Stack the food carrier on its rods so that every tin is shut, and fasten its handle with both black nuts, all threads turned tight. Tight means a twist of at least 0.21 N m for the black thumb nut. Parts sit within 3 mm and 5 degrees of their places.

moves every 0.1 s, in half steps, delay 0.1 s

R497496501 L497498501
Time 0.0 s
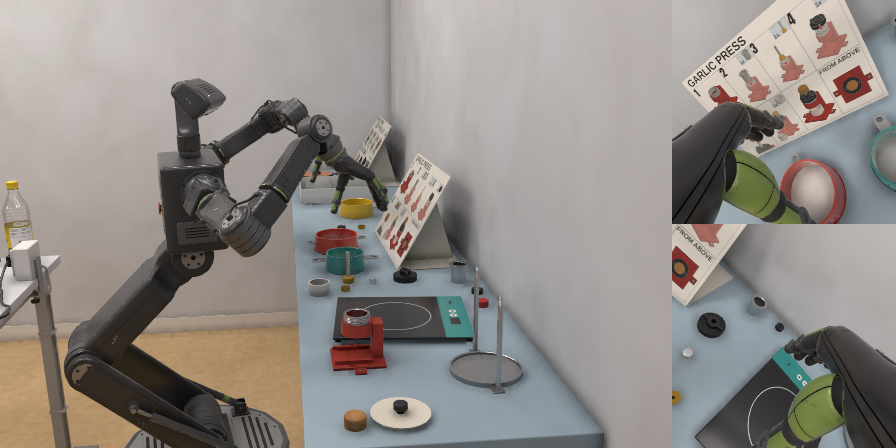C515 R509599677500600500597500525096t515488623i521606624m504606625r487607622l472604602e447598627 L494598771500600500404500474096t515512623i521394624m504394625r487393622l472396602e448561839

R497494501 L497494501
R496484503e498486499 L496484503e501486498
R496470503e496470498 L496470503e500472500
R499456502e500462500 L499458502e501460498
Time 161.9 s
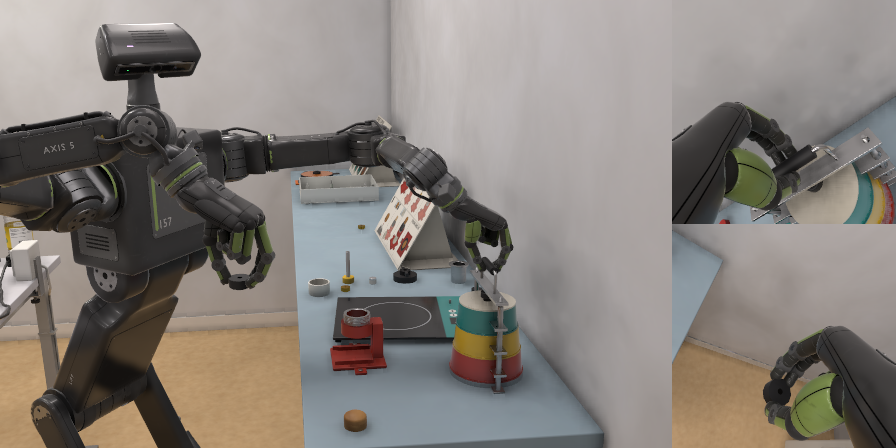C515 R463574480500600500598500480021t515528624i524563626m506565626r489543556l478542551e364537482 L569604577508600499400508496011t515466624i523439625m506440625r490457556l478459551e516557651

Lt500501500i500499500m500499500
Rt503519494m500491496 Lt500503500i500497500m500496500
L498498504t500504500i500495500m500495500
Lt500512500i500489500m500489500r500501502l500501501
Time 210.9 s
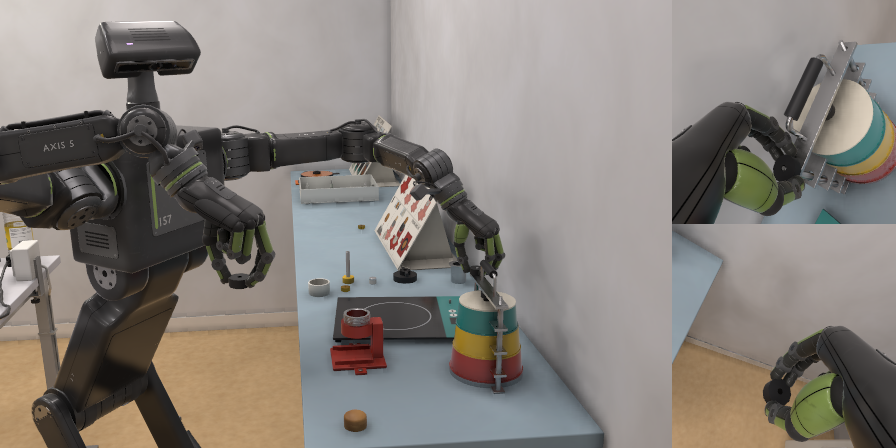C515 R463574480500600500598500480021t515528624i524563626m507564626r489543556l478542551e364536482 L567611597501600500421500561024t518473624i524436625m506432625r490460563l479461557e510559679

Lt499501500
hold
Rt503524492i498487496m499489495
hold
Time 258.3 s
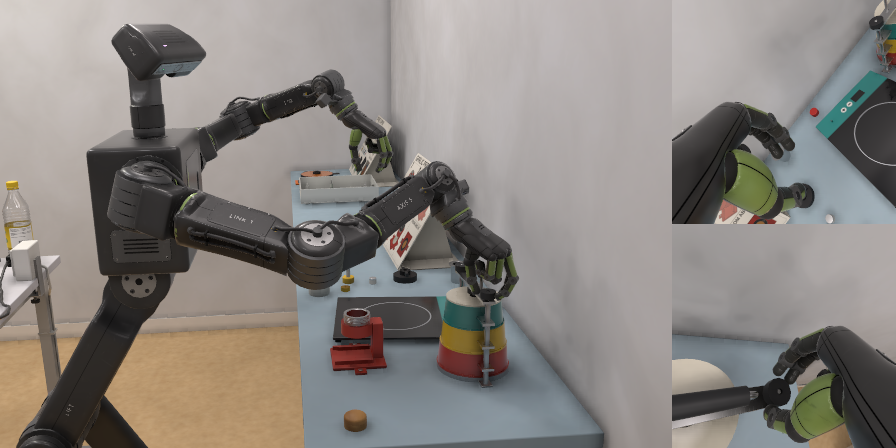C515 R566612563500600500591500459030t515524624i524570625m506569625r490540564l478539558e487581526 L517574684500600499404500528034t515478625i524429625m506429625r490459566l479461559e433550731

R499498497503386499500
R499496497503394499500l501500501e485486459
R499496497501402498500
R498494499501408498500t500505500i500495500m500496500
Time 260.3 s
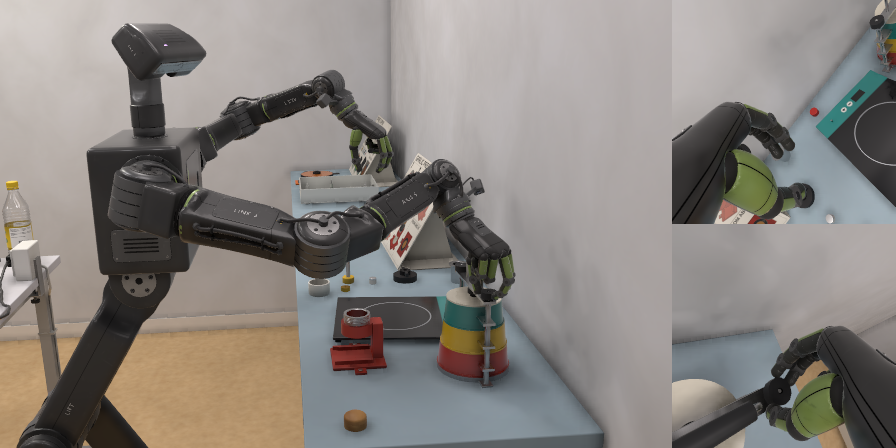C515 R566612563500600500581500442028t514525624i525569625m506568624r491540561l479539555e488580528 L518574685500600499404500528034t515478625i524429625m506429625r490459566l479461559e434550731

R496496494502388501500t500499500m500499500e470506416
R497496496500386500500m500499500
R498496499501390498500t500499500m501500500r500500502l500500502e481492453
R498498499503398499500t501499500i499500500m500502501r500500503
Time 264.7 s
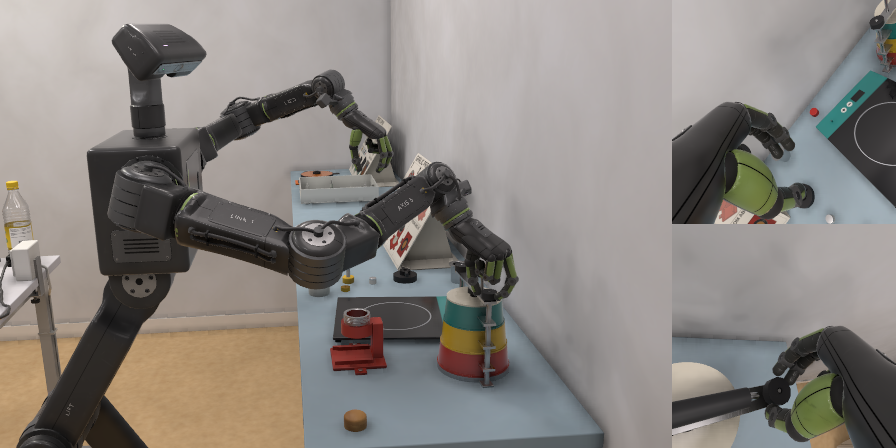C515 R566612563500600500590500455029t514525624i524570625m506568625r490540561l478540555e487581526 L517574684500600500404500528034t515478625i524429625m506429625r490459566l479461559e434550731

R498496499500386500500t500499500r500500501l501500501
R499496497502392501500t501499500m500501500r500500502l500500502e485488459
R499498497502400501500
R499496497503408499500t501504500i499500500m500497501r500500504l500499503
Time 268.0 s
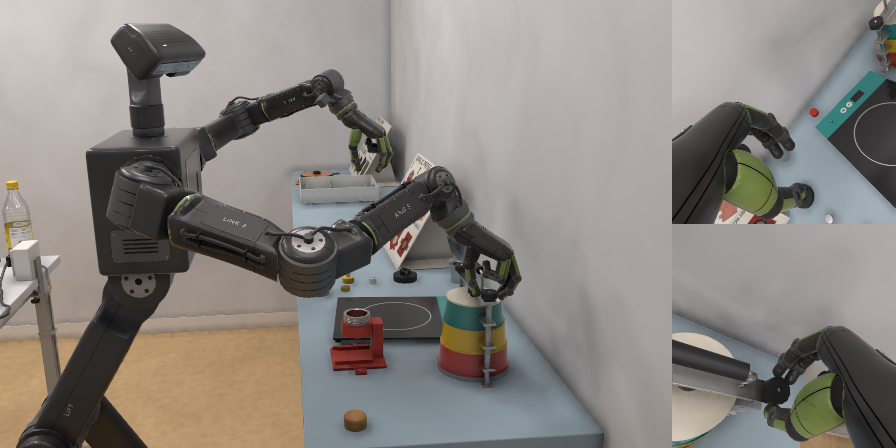C515 R566612563499600499600501494028t515525624i524569625m505569625r491540561l479540555e483581517 L517574684500600500404500528034t515478625i524429625m506429625r490459566l479461559e433550731

R499494497503406499500
R498496499503410499500t500504500i500496500m501496500r499500505l500499504
R497496501503412499500i500501500
R498498499501438498500t500504500i500501500m501496500
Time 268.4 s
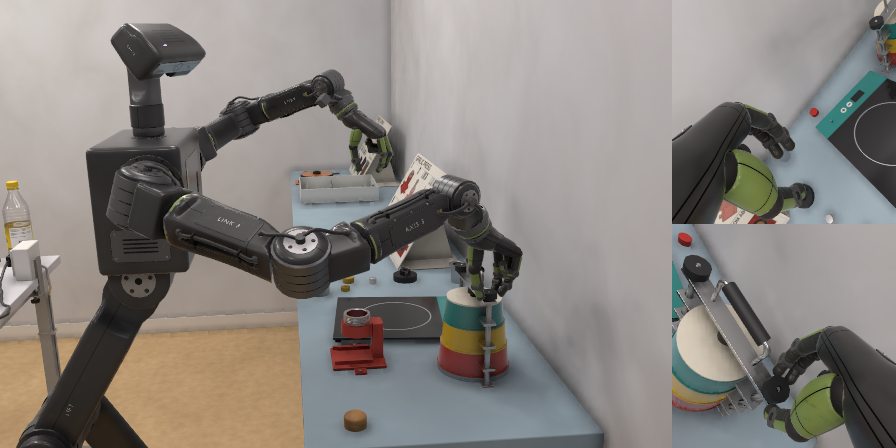C515 R566612563499600499577501563028t515526624i524569625m506568625r490540563l479539557e483579513 L517574684500600500404500528034t515478625i524429625m506429625r490459566l479461559e433550731

R498498499501506498500t500509498i499495499m500497499r500501500
R496498498500564500500t502523492i498487497m499491496r500500497l501501498
R495498497500590500500t504534486i498482495m499486494e485528481
R496498498500598500500t504530488i498484495r500500497l501501497
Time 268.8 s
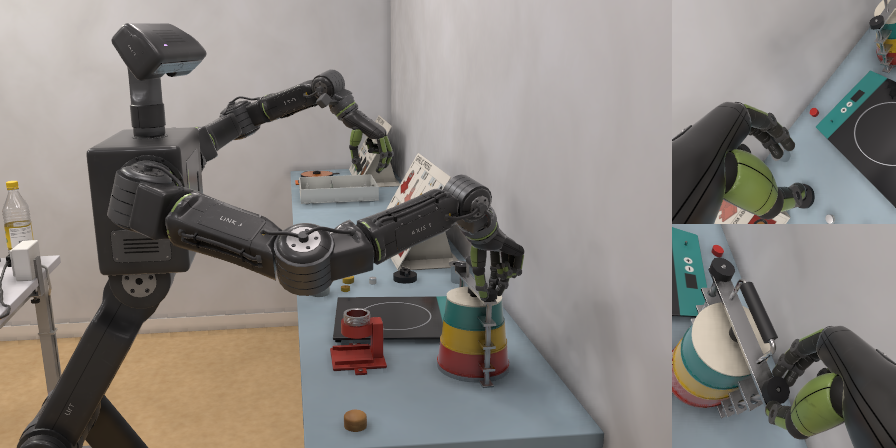C515 R566612563499600500576501566022t514529624i524567625m506566625r490540565l479539559e483579514 L517574684500600500404500528034t515478625i524429625m506429625r490459566l479461559e433550731

R498498499500602500500i498483495m500485494r500500497
R500498500500604500500t504525491i498485496m500487495l500500498
R500500500500608500500t503524491i498486496m500488495r500500497l500500498
R498500499500616500500t503521493i498489497m499491496
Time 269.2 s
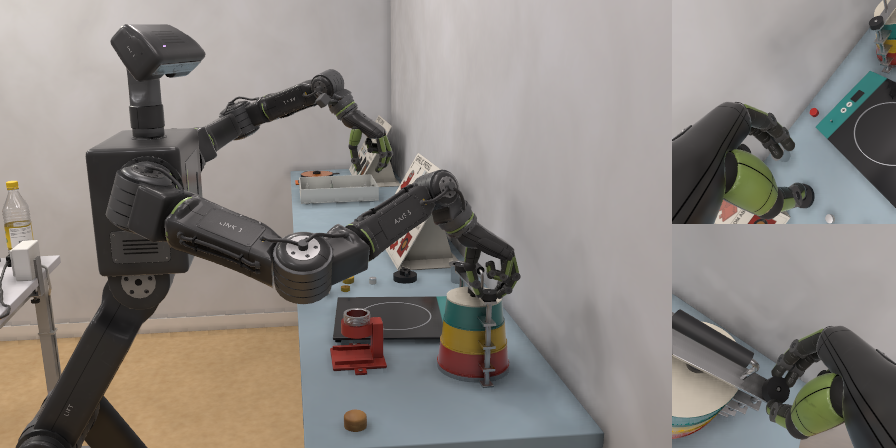C515 R566612563500600500600500496021t514529624i524566625m506565625r490540561l479540556e483583516 L517574684500600500404500528034t515478625i524429625m506429625r490459566l479461559e433550731

R498500499500608500500t501510498i499495499m500496499r500500499
R498500499499594502500t501500500i500501500m500501500r500500502l500500501
R496500498499538502500t501498500i500503500m500503500r500500502
R497500496499464502500t501497500i500505500m500504500
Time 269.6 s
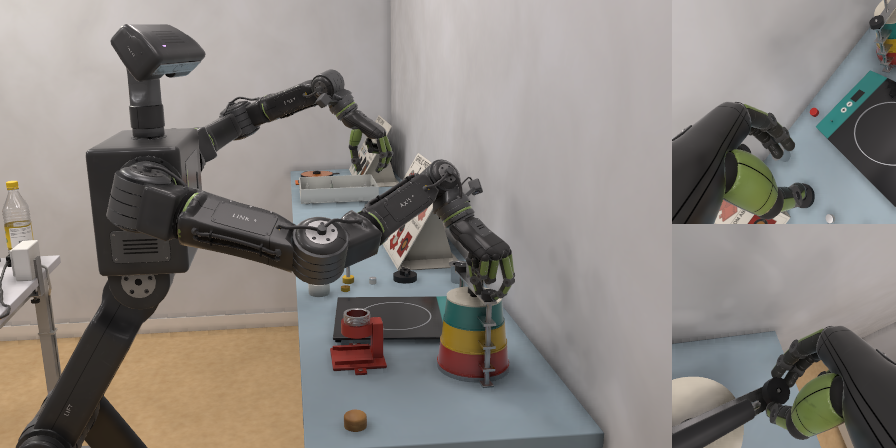C515 R566612563500600501567500426023t513528624i524566625m506565625r490540560l479540554e489581535 L517574685500600500404500528034t515478625i524429625m506429625r490459566l479461559e434550731

R498500495500414500500i500503500e478512422
R498496495500392500500i500501500m500501500
R497496496500386500500t500500499i500499500
R498498499502386501500t500499500r500500501l501500501e477496439
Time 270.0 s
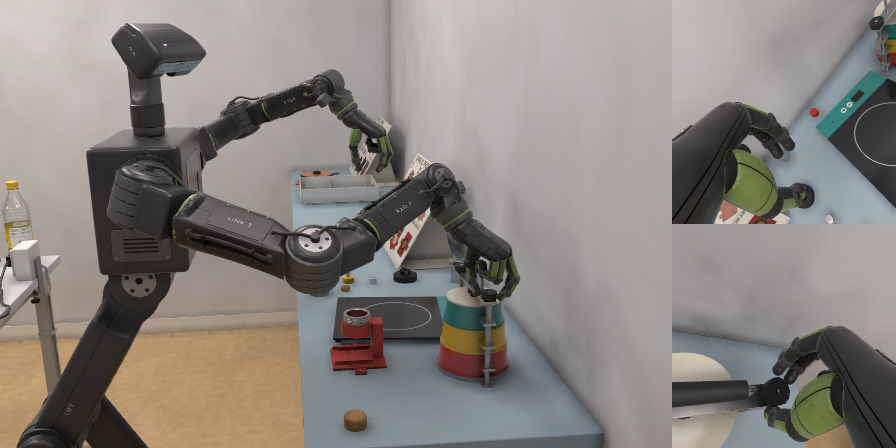C515 R566612562500600499595500467030t514525624i524570625m506569625r490540562l478540555e485583522 L517574684500600500404500528034t515478625i524429625m506429625r490459566l479461559e433550731

R498498499503394499500r500500502l500500502
R499494497503404499500i499500500m500501500
R498496499503408499500t501505500i499495500m500496500r500500504l500499503
R498496499503410499500r500500503
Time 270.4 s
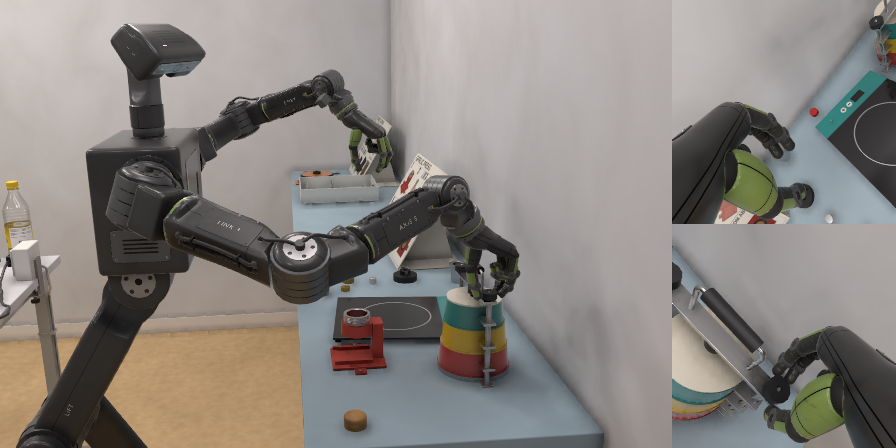C515 R566612562499600499585501552030t514524624i524569625m506569625r490540563l478540557e482581514 L517574684500600500404500528034t515478625i524429625m506429625r490459566l479461559e433550731

R498496499503424499500t501505500i500501500
R498496499501486498500t500502499i500497499m500500499
R496498498500552500500t500513496i499492498m500495498r500501498l501501499
R495498497500584500500t502524492i498487497m500490496r500500497l501500497
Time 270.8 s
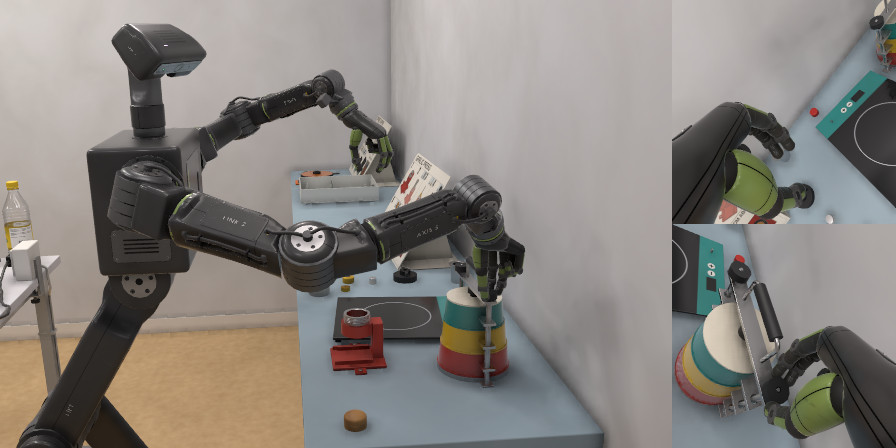C515 R566612563499600500562500579025t515527625i524568625m506566625r490540566l478539559e484579517 L518574684500600500404500528034t515478625i524429625m506429625r490459566l479461559e433550731

R496498498501592498500t504530488i498484495m499486494r500500497l501500497
R498498499500596500500r500500497l501500497
R498498499500602500500t504528489i498483495r500500497
R500498500500608500500t504526490i497485495m500487495r500500497l500500498
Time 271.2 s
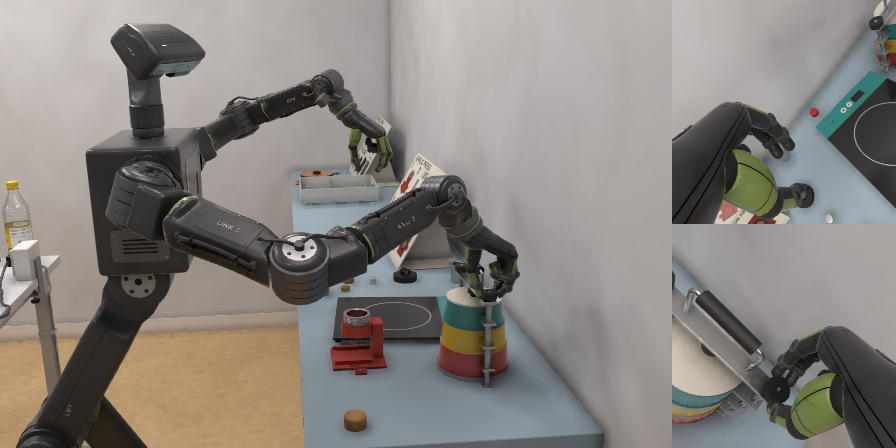C515 R565612563499600500597501524020t514530623i525567625m505565624r490540562l479539556e482582513 L517574684500600500404500528034t515478625i524429625m506429625r490459566l479461559e433550731

R500498500500614500500t504524491i497486496m500489496r500500497l500500498
R498500499500612500500t502515496i498492498m500493498r500500499l500500499
R498500499500602500500t500503500i500499500m500499500r500500501l500500501
R496500498499564502500t500499500i501502500m500502500
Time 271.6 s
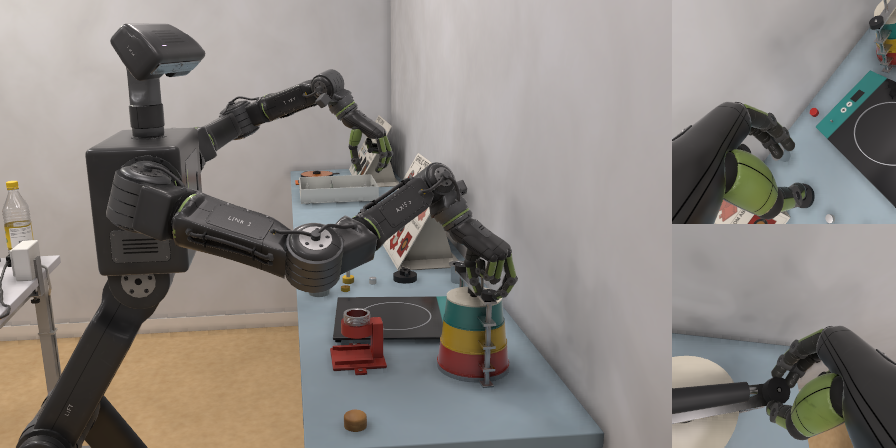C515 R566612563500600501583500444021t514529624i524566625m505565624r490540559l479539554e487582528 L517574684500600500404500528034t515478625i524429625m506429625r490459566l479461559e434550731

R497500496499494502500t501498500i501504500m500504500e500494496
R498500495499432502500e485506437
R496498494500400500500
R496498494500388500500t500500499m500499500
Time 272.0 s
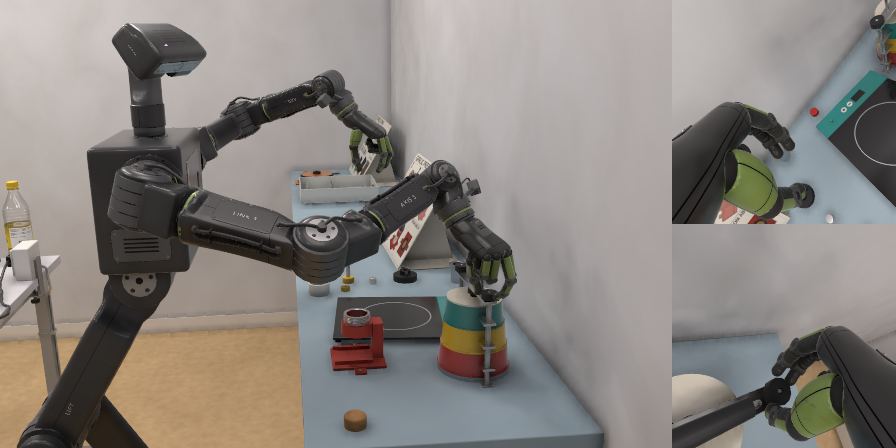C515 R566612563500600500586500449029t515525624i525570625m505568624r490540561l479539555e486582524 L517574684500600500404500528034t515478625i524429625m506429625r490459566l479461559e434550731

R499496497502384501500
R500496500503388499500t500498500m500499500r500500502l501500501e482490451
R500496500503398499500i499500500m500501500l500500502
R499496497503406499500i499498500m501501501r500500505l500500504
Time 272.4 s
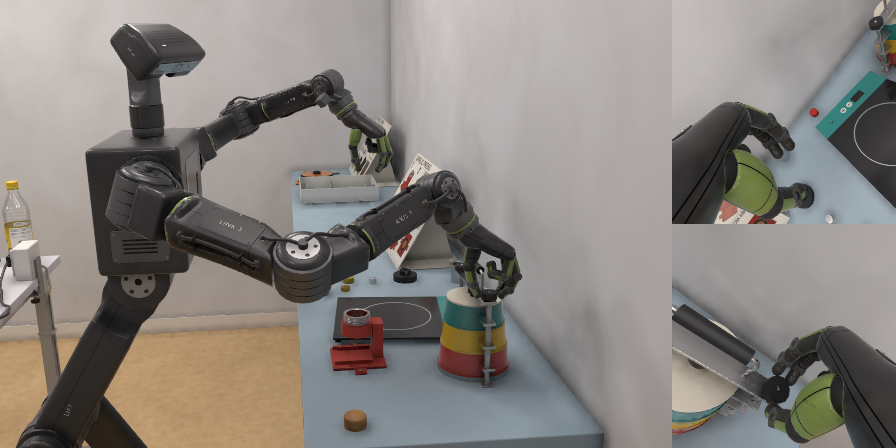C515 R566612562499600499598501521028t514525624i525570625m505567624r490540561l479539555e482581514 L517574684500600500404500528034t515478625i524429625m506429625r490459566l479461559e433550731

R498494499504410497500t501504501i499495500m501497501
R498496499503410499500i499495500
R497498501501458498500t500505500i499500500m500496500l500500501
R496498500501530498500t500503499i499497499m500498499
